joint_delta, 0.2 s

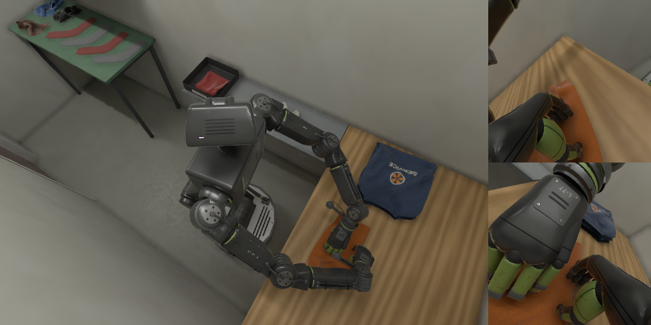R joints 61 13 -63 38 91 -59 -65, 607 -80 16, 0 0 -100, 28 96 0, 47, tips 15 16 124, 21 78 126, 4 78 125, -13 79 122, -27 81 109. L joints 65 8 -86 55 103 -56 -66, 499 -54 16, 0 0 -100, 18 98 1, 48, tips 15 -15 124, 21 -78 126, 4 -78 125, -12 -79 121, -27 -81 109. Torso joints 444. Base. Camera 251 -325 1170, -21 38 -90, 92 39 -4

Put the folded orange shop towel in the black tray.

R499499500497499501499501t500500500i500500500m500501500r500500500l500500500 L498498500495500500497499t500500500i500500500m500500501r500500500l500500500
